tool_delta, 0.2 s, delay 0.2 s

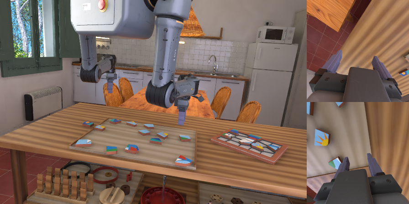R 175 349 1080, 1 100 0, 26 0 97, 56. L -284 290 1484, 0 100 0, 26 0 -96, 94. Base. Camera 423, 2 23 97, 100 -7 0

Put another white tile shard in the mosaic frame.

R593494502500501478500 L500500500 B500500500
